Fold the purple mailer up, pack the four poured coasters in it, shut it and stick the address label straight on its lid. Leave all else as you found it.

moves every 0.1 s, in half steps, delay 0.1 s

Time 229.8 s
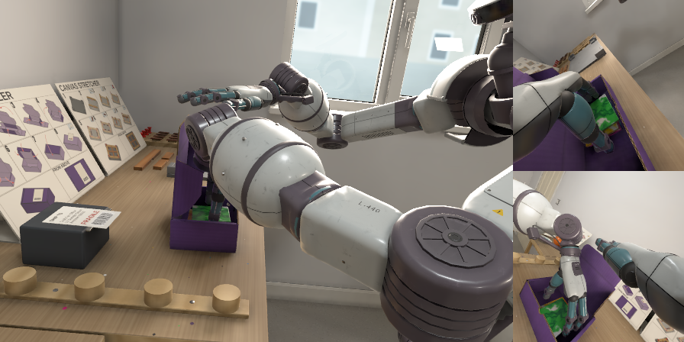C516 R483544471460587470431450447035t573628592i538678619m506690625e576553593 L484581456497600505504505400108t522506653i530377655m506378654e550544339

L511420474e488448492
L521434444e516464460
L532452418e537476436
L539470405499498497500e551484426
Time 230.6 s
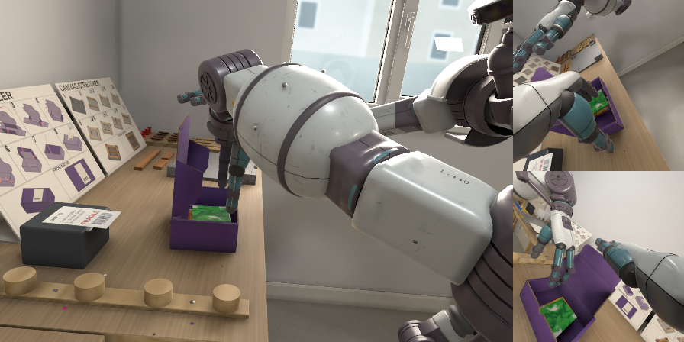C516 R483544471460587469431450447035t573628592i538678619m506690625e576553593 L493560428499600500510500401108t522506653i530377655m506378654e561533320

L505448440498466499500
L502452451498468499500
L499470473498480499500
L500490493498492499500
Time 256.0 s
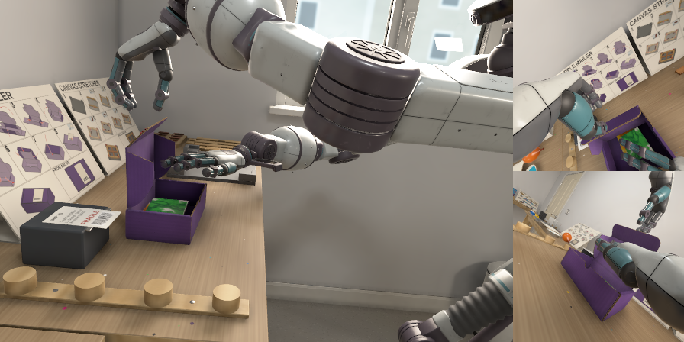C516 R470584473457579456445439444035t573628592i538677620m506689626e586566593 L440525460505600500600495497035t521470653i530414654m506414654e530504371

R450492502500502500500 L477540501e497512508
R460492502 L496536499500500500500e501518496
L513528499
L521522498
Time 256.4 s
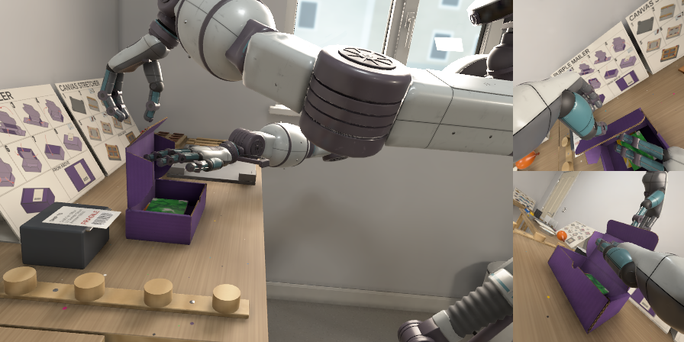C516 R460582473457579457444439445035t573628592i538677620m506689626e580564590 L436533461505600500600495496035t521470653i530414654m506414654e530507371

R502498501 L522522500t500501500
Rm499501499 L517528500
L510532500
L506534499
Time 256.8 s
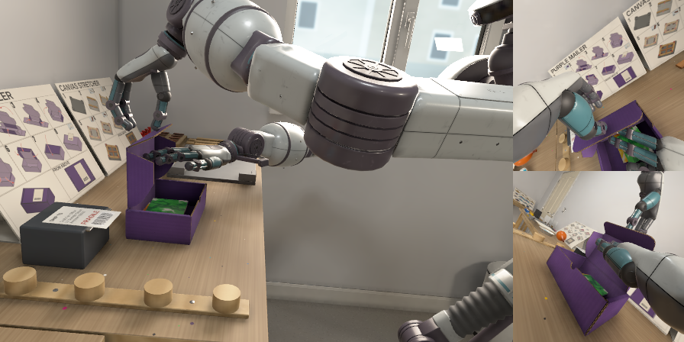C516 R461582473456579457444438444035t573628592i538677620m507689627e580564590 L440537460505600500600495496035t521469653i530414654m506414654e531510369

L503536499
Rm498501498 L500530500t500502501
L500518500
Rm497502498
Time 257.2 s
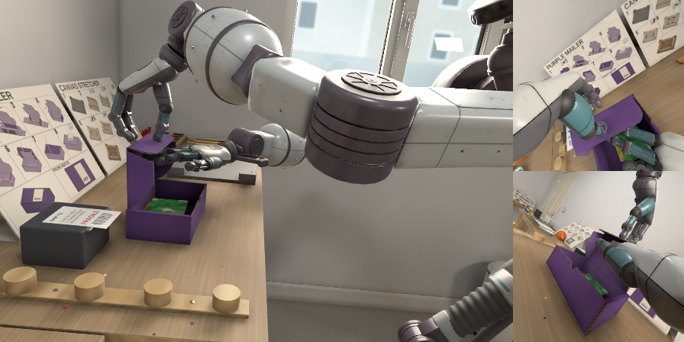C516 R461582473456579457445438444035t573628592i538677620m508689626e580564590 L441543460505600500600495496035t521469653i530414654m506414654e531514368

Rm497501499
Rm497501499
R514506515m496501499 Lt500502500
R547514542
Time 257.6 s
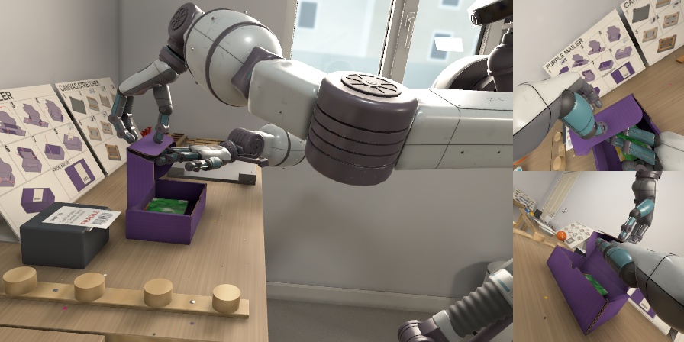C516 R461582473456579457445438444035t573628592i538677620m507689626e581563591 L441544460505600500600495496036t521471654i530414654m506414654e531514368

R571516563m499500500
R577508572501500498500m502499501
R574498573505496493500 L499506502t500497500
R570490575510490490500 L498514499
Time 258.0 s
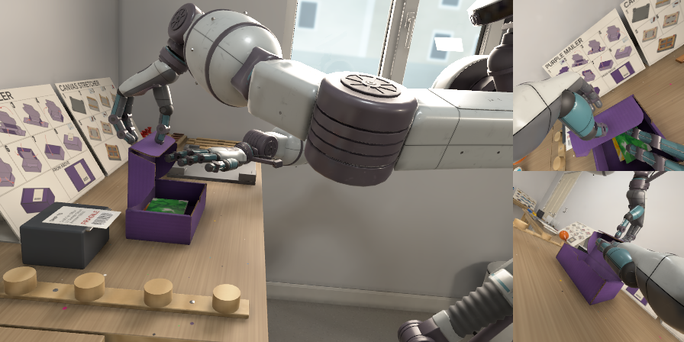C516 R473584485456579457444439444035t573628592i538677620m505690625e593560601 L441544460505600500600495496039t521473654i530414654m506414654e531514368

R554484581515486486500e544404559 L498520499t501496499
R533480586517484483500e534436538 L497522501
R517472585519482479500 L497520501t500497499
R503462584520480478500 Lt500497500
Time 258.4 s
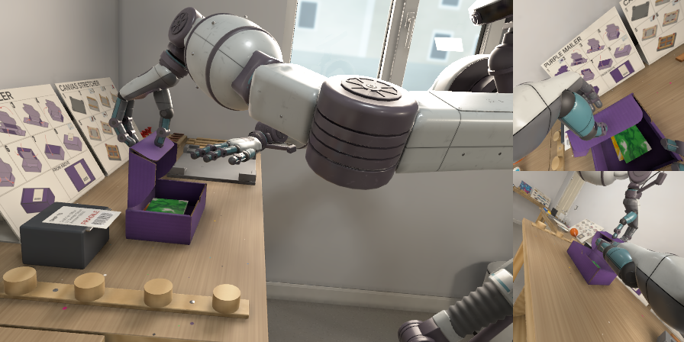C516 R486581504468587463445451433035t573628592i538677620m506689626e604541615 L442546460505600500600495496036t521471653i530414654m506414654e531516367

R489454582523480477500 L496508499
R481448577523480477500
R472444568523480477500
R462442562523480477500 Lt501499500
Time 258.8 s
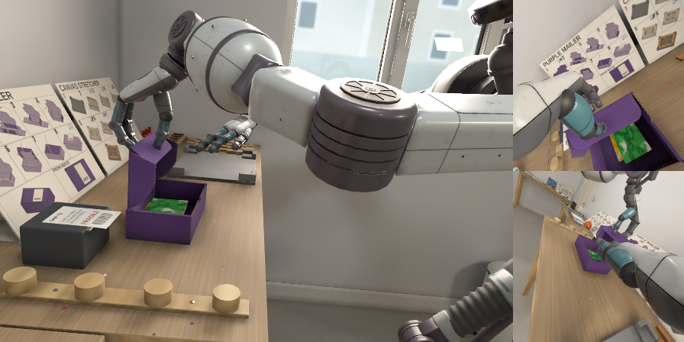C516 R485571522486596474450471419035t573628592i538677620m506689626e598536614 L441547460505600500600495496035t521469653i530414654m506414654e531516367

R463452550521484480500e430472471 Lt501500501
R477472526514490487500
hold
hold
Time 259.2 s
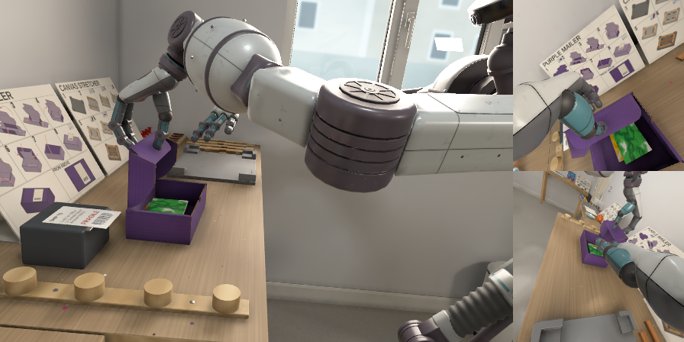C516 R480564531499599484456485412035t573628592i538677620m506689626e589532610 L441547460505600500600495496035t521470653i530414654m506414654e531516367

hold
Lt501500500
hold
R496502499
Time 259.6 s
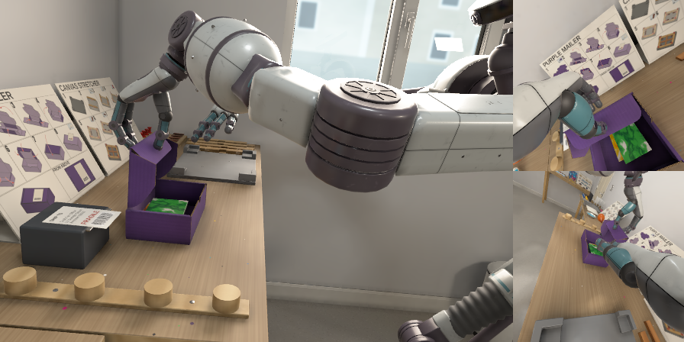C516 R480563531499599485456486411035t573628592i538677620m506689626e589532610 L441547460505600500600495496036t521470654i530414654m506414654e531516367

hold
hold
hold
L498510499t500499499i500502500m500502500
L500512500i500505500m500505500
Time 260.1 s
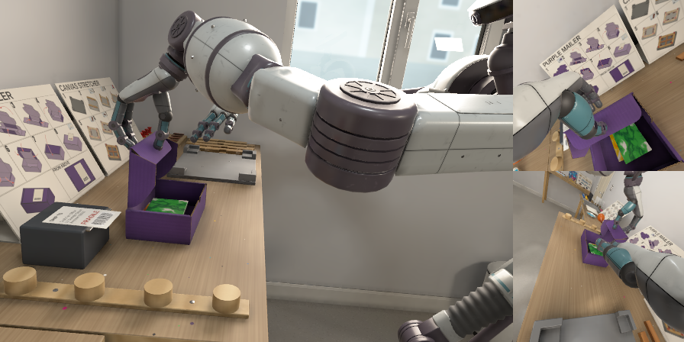C516 R480563531499599485456486411035t573628592i538677620m506689626e588532609 L441547460505600500600495496036t521470654i530414654m506414654e531516367

L500514500i500508500m500508500
L498516499t500501500i500507500m500502500
L498516499t501495500i500500499m500498500
L500514500e502498494
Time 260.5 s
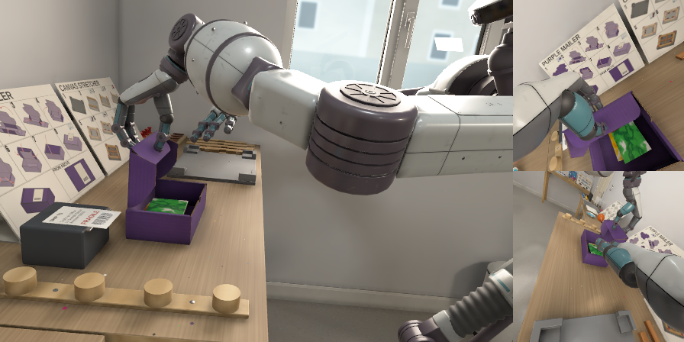C516 R480563531499599485456486411035t573628592i538677620m506689626e588532609 L442549460505600500600495496029t521470653i530422654m506420654e532517367

Le502496494
L497508501t500496499i500501500m500501499
L497506501m500502500
Lt500498500
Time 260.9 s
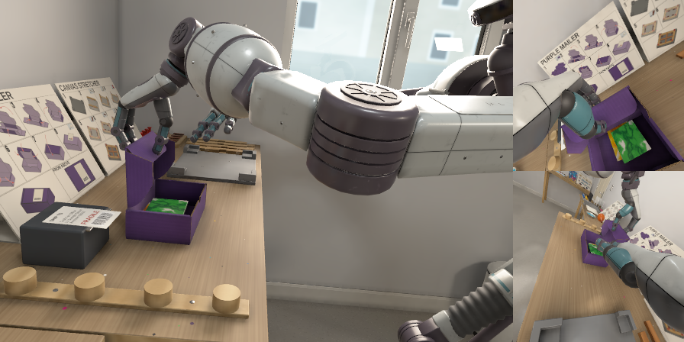C516 R480563531499599485456486411035t573628592i538677620m506689626e588532609 L442550460505600500600495496026t521465652i530419654m506418654e532516366

hold
hold
hold
L523504499500500510500
